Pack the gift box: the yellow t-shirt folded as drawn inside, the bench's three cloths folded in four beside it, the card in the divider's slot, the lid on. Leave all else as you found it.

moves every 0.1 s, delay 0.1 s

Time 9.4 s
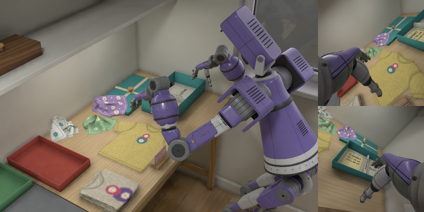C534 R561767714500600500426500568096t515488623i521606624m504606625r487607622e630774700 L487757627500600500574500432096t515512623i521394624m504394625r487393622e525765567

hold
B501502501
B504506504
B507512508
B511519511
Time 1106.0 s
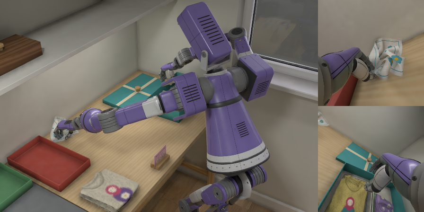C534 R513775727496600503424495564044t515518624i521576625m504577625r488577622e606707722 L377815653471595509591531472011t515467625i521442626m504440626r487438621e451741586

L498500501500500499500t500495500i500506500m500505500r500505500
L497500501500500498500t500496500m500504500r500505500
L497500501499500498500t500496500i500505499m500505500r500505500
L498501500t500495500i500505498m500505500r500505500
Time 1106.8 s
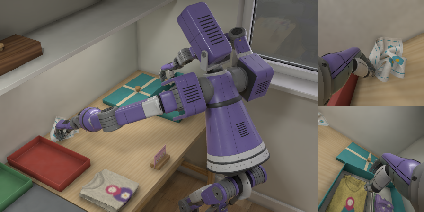C534 R513774727496600503424495564044t515518624i521576625m504577625r488577622e606707722 L376815653473596508592528472000t515459626i521449625m504451626r487451622e451741588

Lt503472488i498516493m500509495
Lt504464482i497522490m501512494
Lm502511495
Lt506468484
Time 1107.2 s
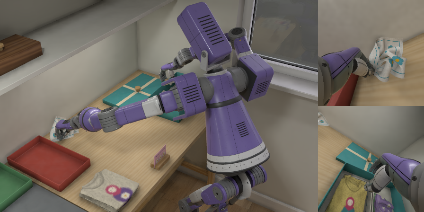C534 R513775727496600503424495564044t515518624i521576625m504577625r488577622e606707722 L376815653473596508592528472000t513453624i521448626m502453625r487453622e451741588

hold
hold
L500497500500500499500
L500494500
L501490499500500499500
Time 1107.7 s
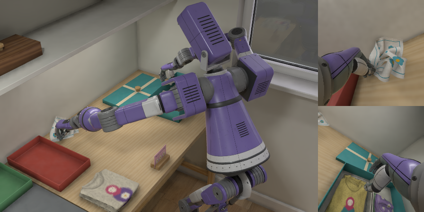C534 R513775727496600503424495564044t515518624i521576625m504577625r488578622e606707722 L376814653474596508592528472000t513452624i522449626m502453625r487453622e451741588

L501487499499500498500
L501486499e498488496
L502486499
L501489498500500499500
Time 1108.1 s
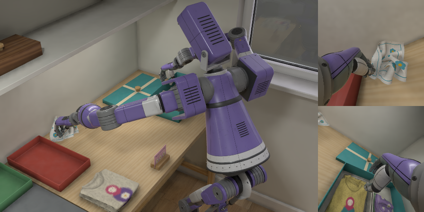C534 R513774727496600504424495564044t515518624i521576625m504577625r488577622e606707722 L376809653475597507593526472000t513452624i522449626m502453625r487453622e450738586

L501494499
L500497500500500499500t502504501i499500500m502496500r500496500
hold
L500499500
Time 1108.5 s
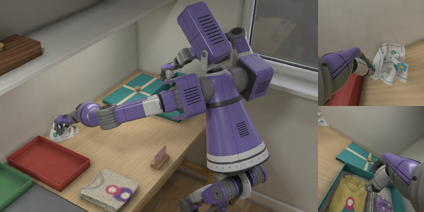C534 R513775727496600503424495564044t515518624i521576625m504577625r488577622e606707722 L377806653477597507593524472000t514455625i521448626m503452625r487452622e450736585

Lt501500499i500503499m500499500
Lt501498499
Lt501498499
Lt501497499m500501500
hold
